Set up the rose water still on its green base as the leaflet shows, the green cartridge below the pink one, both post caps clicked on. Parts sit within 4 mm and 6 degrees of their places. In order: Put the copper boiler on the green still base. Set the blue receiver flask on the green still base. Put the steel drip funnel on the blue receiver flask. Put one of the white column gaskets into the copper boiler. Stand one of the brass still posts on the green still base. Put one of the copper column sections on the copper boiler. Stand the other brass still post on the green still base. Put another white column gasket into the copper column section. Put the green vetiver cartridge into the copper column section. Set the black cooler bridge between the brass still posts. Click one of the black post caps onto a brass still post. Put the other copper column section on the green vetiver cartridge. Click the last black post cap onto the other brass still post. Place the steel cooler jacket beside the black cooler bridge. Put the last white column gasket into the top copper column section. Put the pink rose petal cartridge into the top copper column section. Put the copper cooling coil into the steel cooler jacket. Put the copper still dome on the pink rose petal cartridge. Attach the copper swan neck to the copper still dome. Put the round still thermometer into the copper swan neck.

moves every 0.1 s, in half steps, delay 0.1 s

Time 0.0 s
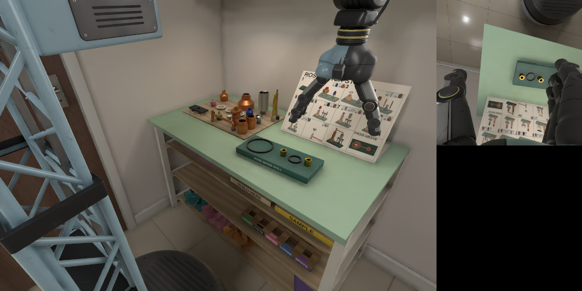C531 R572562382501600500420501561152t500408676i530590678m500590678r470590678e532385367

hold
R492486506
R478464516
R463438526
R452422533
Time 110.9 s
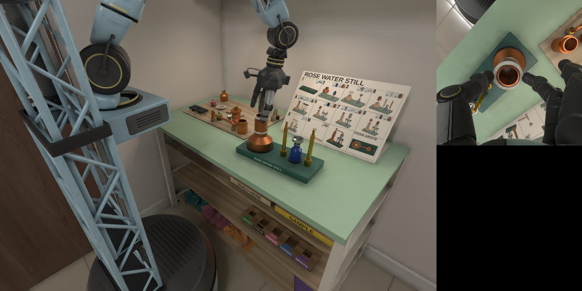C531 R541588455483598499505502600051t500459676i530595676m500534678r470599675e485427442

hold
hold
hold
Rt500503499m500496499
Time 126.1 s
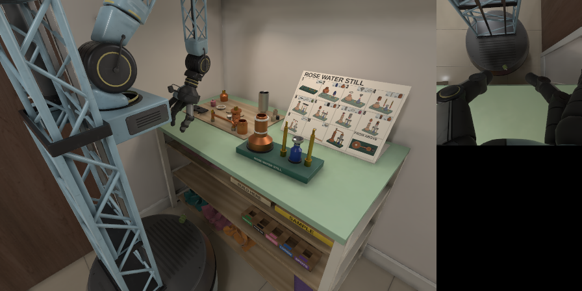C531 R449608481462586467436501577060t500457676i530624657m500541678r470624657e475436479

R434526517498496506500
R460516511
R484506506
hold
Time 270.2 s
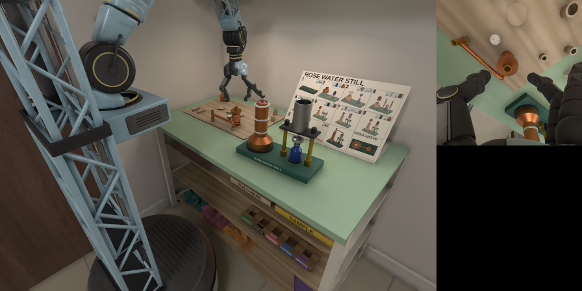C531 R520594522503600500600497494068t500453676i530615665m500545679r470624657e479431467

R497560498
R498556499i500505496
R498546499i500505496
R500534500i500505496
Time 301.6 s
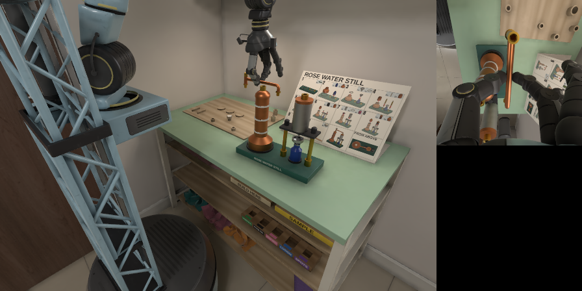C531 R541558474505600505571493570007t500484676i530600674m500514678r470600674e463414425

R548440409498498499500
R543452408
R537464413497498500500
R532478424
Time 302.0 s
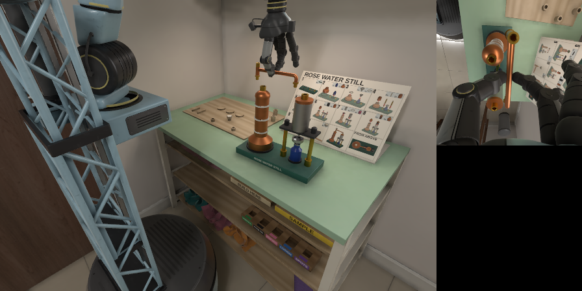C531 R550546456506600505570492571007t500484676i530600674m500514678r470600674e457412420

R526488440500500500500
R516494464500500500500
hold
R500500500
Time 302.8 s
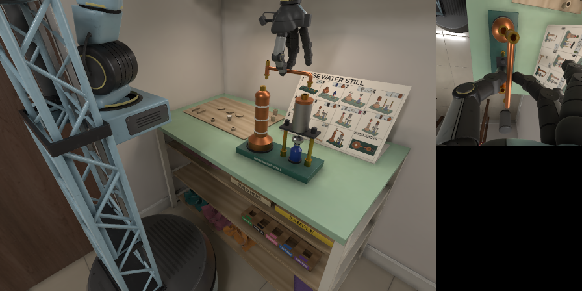C531 R556542443505600505569493572007t500484676i530600674m500514678r470600674e457412416

R480522493500500497500
R489518495e499500492
R496516499
R500512497
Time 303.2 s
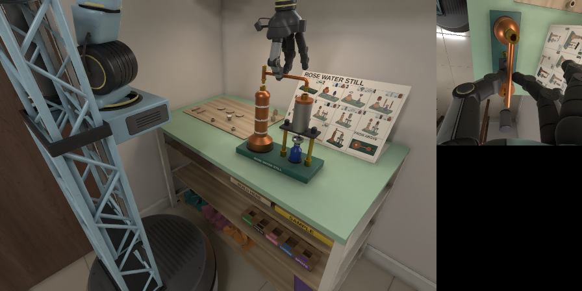C531 R552546442506600504569493572007t500484676i530600674m500514678r470600674e456412416

R499512502
R499512502
R500508500
hold
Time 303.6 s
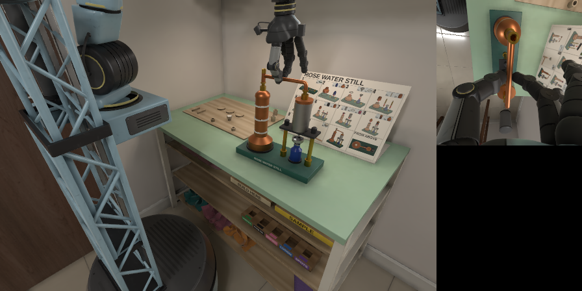C531 R552549442506600504569493572007t500484676i530600674m500514678r470600674e457412415

hold
hold
hold
R499504502
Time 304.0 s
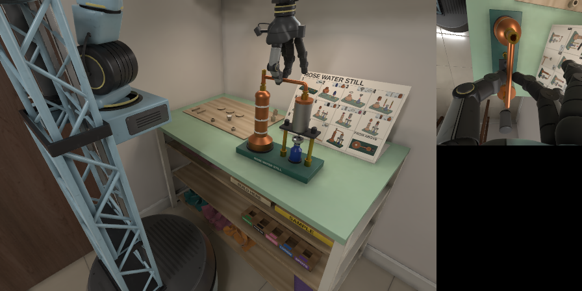C531 R553549442506600504569493572007t500484676i530600674m500514678r470600674e458412415

R499508502
R499510502
R500510500
hold
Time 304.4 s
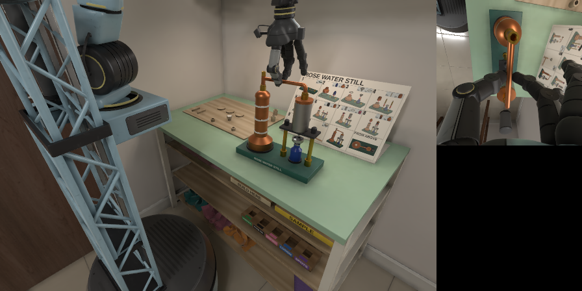C531 R552551442506600504569493572007t500484676i530600674m500514678r470600674e459412415

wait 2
R500500500t500503499m500494498
R500498500t500501499m500498499
Rt500499500m500501500
R500496500
R500492500t500499500m500501500
R500486500t500499500m500501500
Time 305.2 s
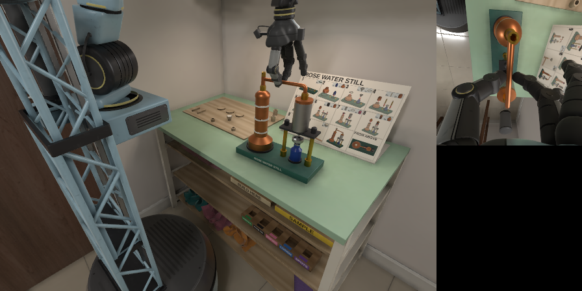C531 R552551442506600504569493572010t500482676i530600674m500516678r470600674e459413415

R500480500t500497500m500503500
R500472500t500493500i500511494m500506500r500511493
R499460502i500516490m500506500r500516490
R499454502t500495500i500516489m500505500r500516490
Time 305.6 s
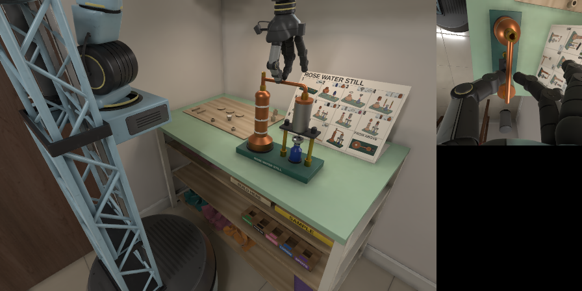C531 R552547442507600504569492572015t500480676i530602673m500518678r470601673e456412416

R500468500i500514490r500514490
Ri500510492r500510492
Rr500507494
R500500500i500503497
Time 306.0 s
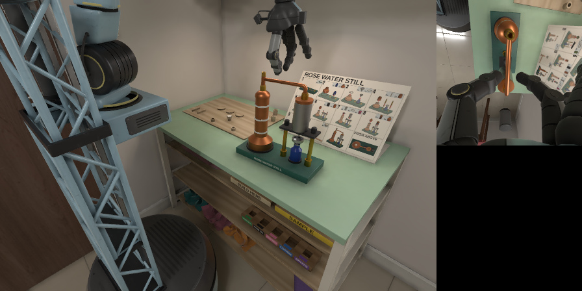C531 R552541442507600504569492572024t500475676i530621660m500523678r470620661e453411417

Ri500502498r500502498
hold
R501500506t500498500m500501500r500501499
R507498527t500495500m500505500
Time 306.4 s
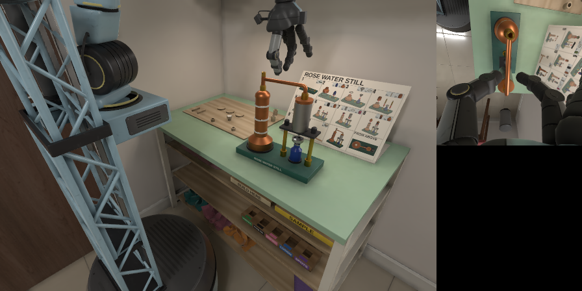C531 R552541442507600504569492572025t500475676i530624657m500523678r470624658e453411417

R513498554t500492500m500508500
R518504582500498503500t500493500
R516512598502498504500t500495500
R505530604502498504500
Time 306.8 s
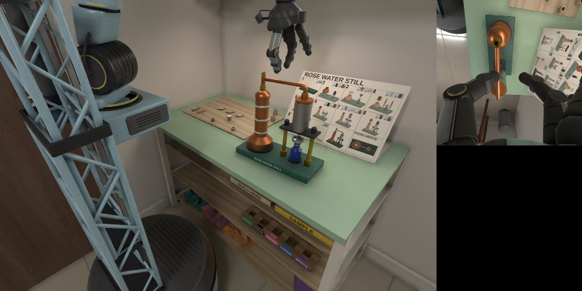C531 R554541452506600504569493572037t500469676i530624657m500529678r470624657e457412418

R490546603504500505500
R475558597504500505500
R465566590505500503500
R457570585505498503500e542520520
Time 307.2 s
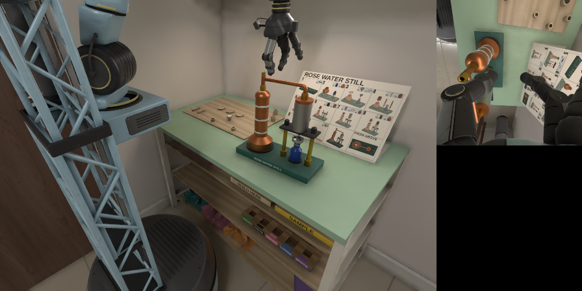C531 R553549473502600506569495572041t500467676i530624657m500531678r470624657e467416423

R452572581505498503500
R451574578505498503500
R447576578505500503500
R445576577504500505500
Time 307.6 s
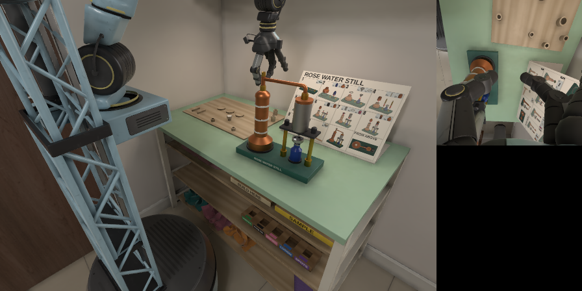C531 R544564489499600508569495573041t500467676i530624657m500531678r470624657e476420429

R448576573504500505500
R448576573505498503500
R445576574505498503500
R445576574505500503500
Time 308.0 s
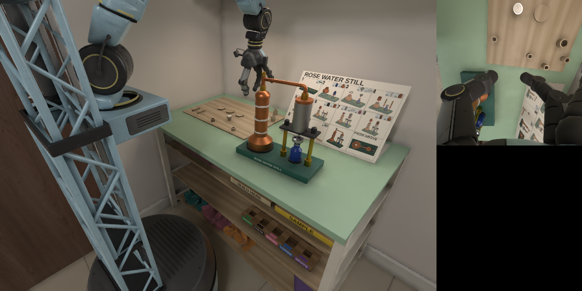C531 R534580505495599510569496573041t500467676i530624657m500531678r470624657e485426438

R448578573504500505500
R447578570504500505500
R447576570
R450572567503500502500
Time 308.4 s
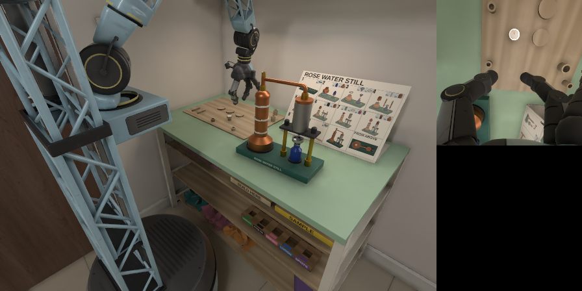C531 R523596520492599512569497573041t500467676i530624657m500531678r470624657e493435451

R453566562
R461556551
R468542538503500500500
R481524523
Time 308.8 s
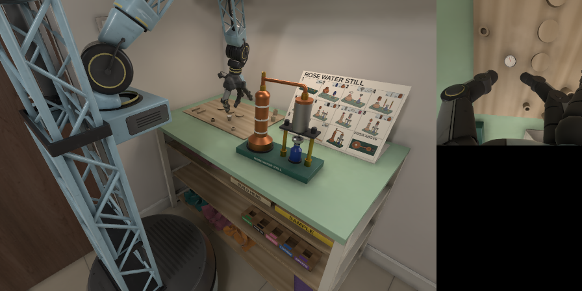C531 R513609532490599513569497573041t500467676i530624657m500531678r470624657e496444465

hold
hold
hold
hold
R501518498
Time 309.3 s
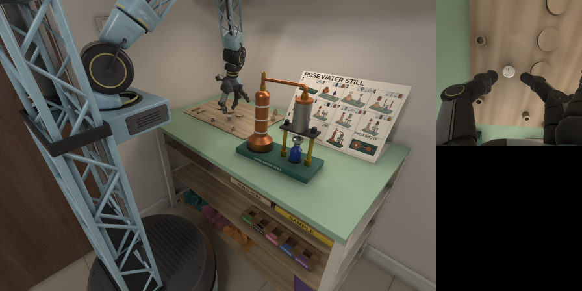C531 R511612535490598514569496573041t500467676i530624657m500531678r470624657e497446468

R503536500
R503546500500500503500
R502538501
R500530497
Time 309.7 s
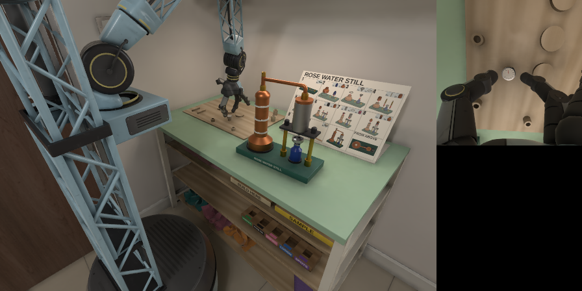C531 R511618535490598514568496573041t500467676i530624657m500531678r470624657e500450471

R498522499
R498514499
hold
hold
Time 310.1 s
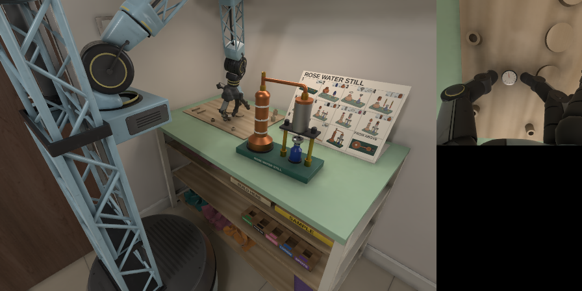C531 R511623535489598515569497573041t500467676i530624657m500531678r470624657e502453472

hold
Rt500502500m500498500
Rt500506500m500494500
Rt500509500m500491500
Rt500511500m500489500
Rt500502499m500497499
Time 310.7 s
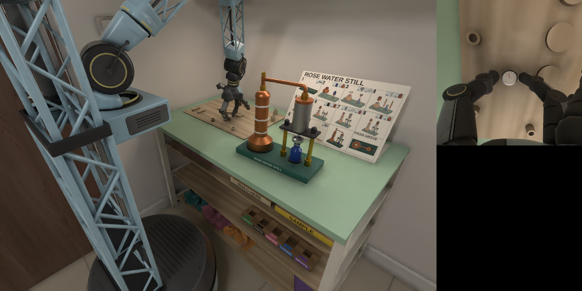C531 R511623535489598515569496573032t500471676i530624657m500526678r470624657e502453472

Rt500504498i500497503m500493497r500497503
Rt500506497i500493506m500489495r500493506
Rt500508497i500493506m500488496
R500498500t500507498i500492506r500492506
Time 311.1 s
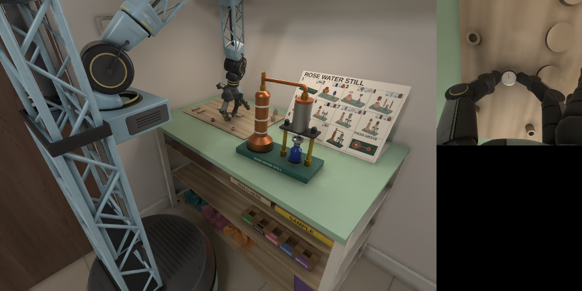C531 R511623535489598515569496573025t500474675i530622659m500523677r470622659e502453472

R500494500i500492506r500492506
R500488500i500492506r500492506
R500482500i500492505r500492505
R500478500i500492505r500492505
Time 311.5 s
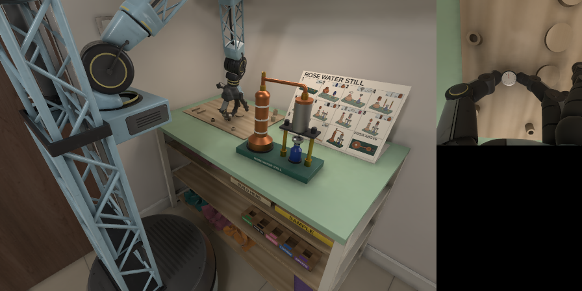C531 R511622535489598515569496573025t500474675i530613667m500522677r470613667e501453472

R500472500i500492505m500490497r500492505e494482484
R500468500i500492505r500492505e493480483
R500476500i500492504r500492504e494486488
Re496494495
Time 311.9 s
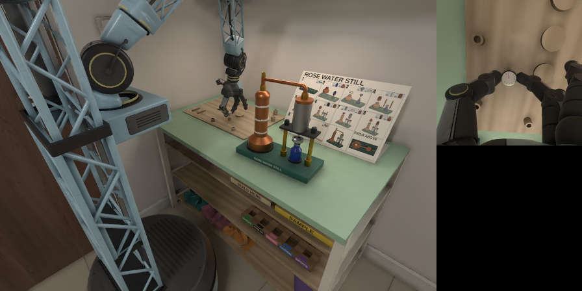C531 R511617535489598515569496573025t500474675i530603672m500522677r470603673e500449469

R500500500
Ri500496501r500496501
hold
R503490492
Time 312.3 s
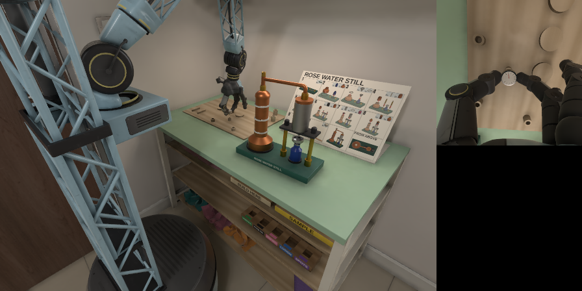C531 R511615535489598515569496573025t500474675i530597675m500522677r470597675e499448468

R509474477
R516452457
R521438443500498500500
R524430436
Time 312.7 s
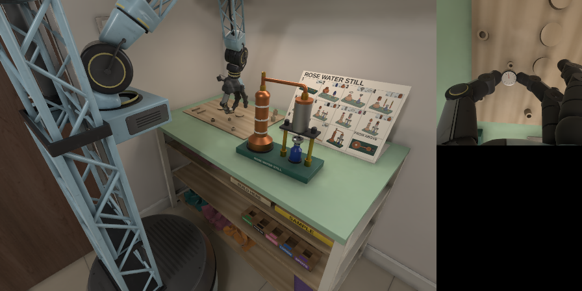C531 R513611531490598515569496573025t500474675i530594676m500523677r470594676e498444463

R526424433500498500500
R527420431500498500500
R528418429
R527418428499498502500
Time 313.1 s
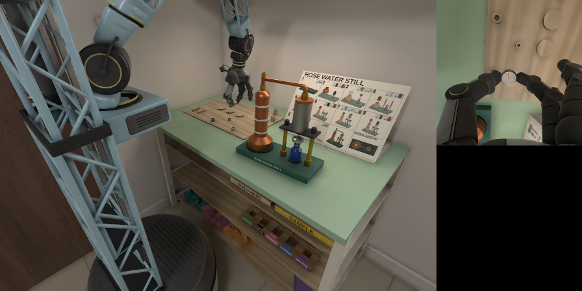C531 R518596518490598515568495574025t500474675i530594676m500523677r470594676e493434447

R528418429499498502500
R527418431499498502500
R527418431499498502500e450464435
R527420428499498502500
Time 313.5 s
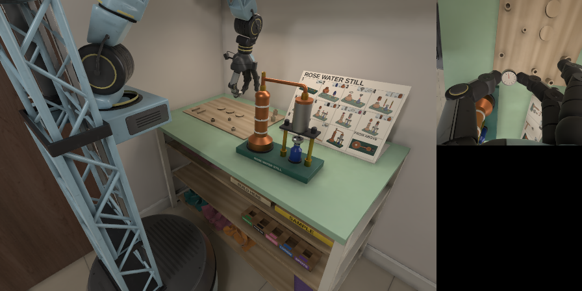C531 R523579503490598515567495574025t500474675i530594676m500523677r470594676e483424433

R528420427499498502500
R528420429499498502500
R527418431499498502500
R529420428499498502500
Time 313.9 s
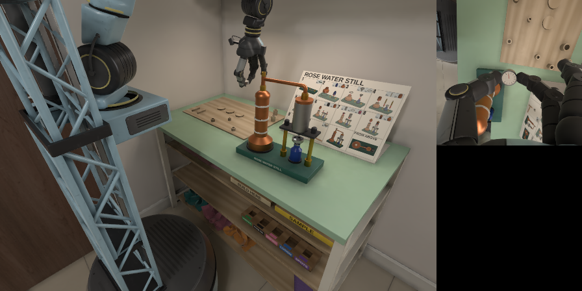C531 R528563489490598514566496575025t500474675i530594676m500523677r470594676e471417422

R529420428499498502500
R531424426499498502500
R533428423499498502500
R532440420
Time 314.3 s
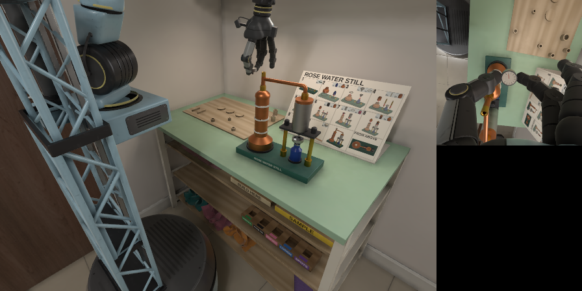C531 R534547474490598514565496576025t500474675i530594676m500523677r470594676e459412418

R534452421499498502500
R529470428
R525484437
R517494456
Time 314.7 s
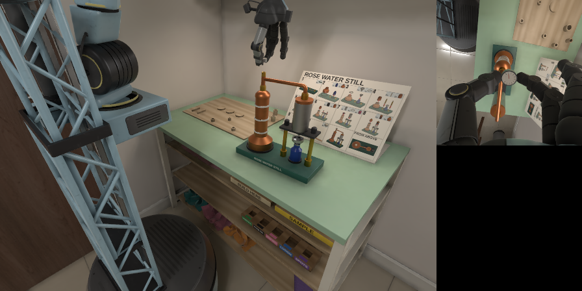C531 R540536458489598514564496577025t500474675i530594676m500523677r470594676e454411415

R509498477
R503498495
hold
hold
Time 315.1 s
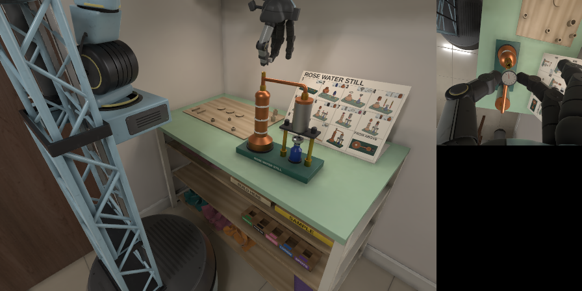C531 R543536452489598514564497577025t500474675i530594676m500523677r470594676e454411414

R493512507
R486522512
R486524512
R490520507
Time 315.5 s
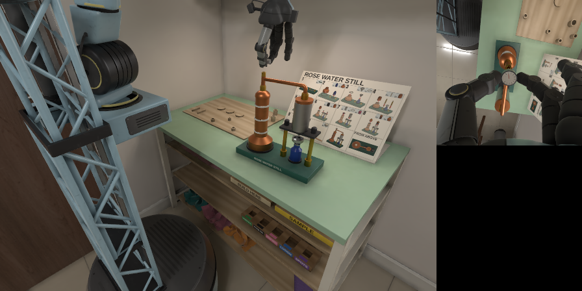C531 R541538454489598513564497577025t500474675i530594676m500523677r470594676e454411414

R496516502e509504491
R499514502
R500514500
R500514500
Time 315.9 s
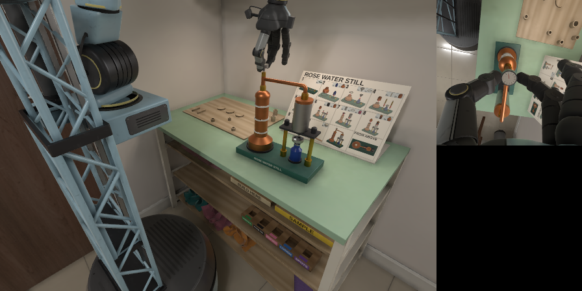C531 R540541455489598513564497577025t500474675i530594676m500523677r470594676e456412413

hold
hold
hold
hold
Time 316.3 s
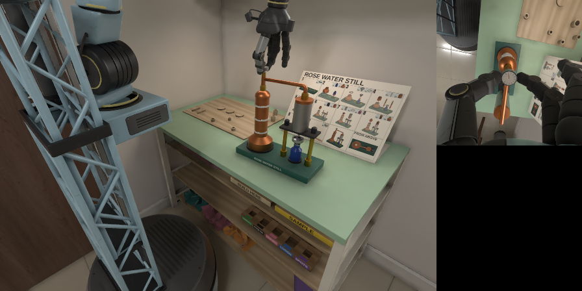C531 R540543455489598513564497577025t500474675i530594676m500523677r470594676e457412413

R498504499
R497506500
R497508500
R499508502
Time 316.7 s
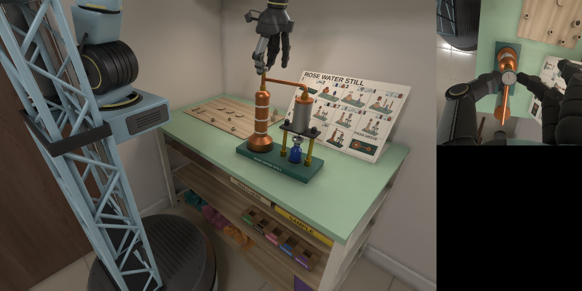C531 R540544455489598513564497577025t500474675i530594676m500523677r470594676e457412412

R500506500
hold
hold
Rt500505499m500492498
R500498500t500502499m500497499
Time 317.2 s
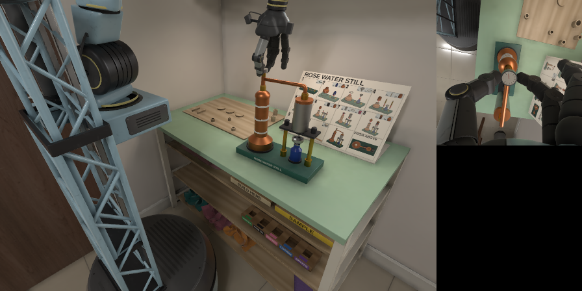C531 R540545455489598513564497577025t500474675i530594676m500523677r470594676e458412412

Rt500499500m500501500
R500498500
R500494500t500499500m500501500
R500488500t500499500
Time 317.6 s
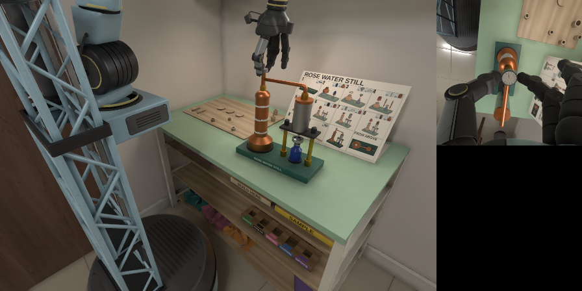C531 R540545455489598513564497577028t500473675i530594676m500524678r470594676e457412412

R500480500t500496500i500504498m500503500r500504498
R500474500t500493500i500512494m500507500r500512494
R500466500i500516491r500516491
R500462500i500521488r500521488
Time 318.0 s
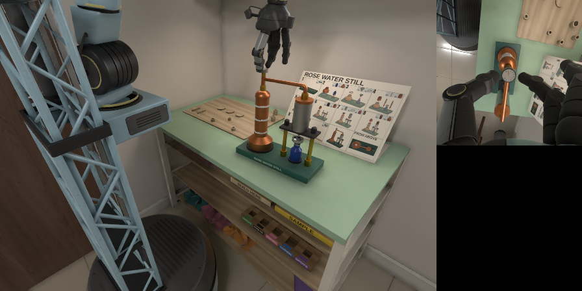C531 R540540455489599513564497577036t500469676i530601673m500529678r470601673e455411413

R500472500i500515491r500515491
R500488500i500511492r500511492
Ri500507494r500507494
Ri500506495r500506495
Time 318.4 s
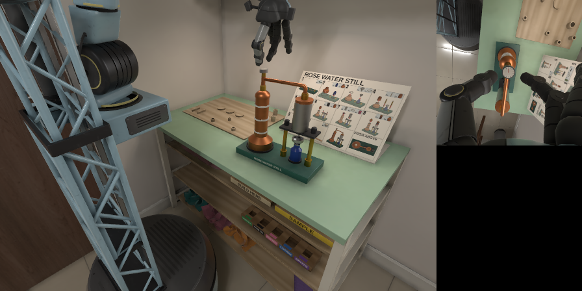C531 R540536455489598513564497577042t500466676i530619662m500532678r470619662e452410414

hold
R492498511t500496500m500504500
R476496530t500493500m500508500
R457492550t500490500m500511500
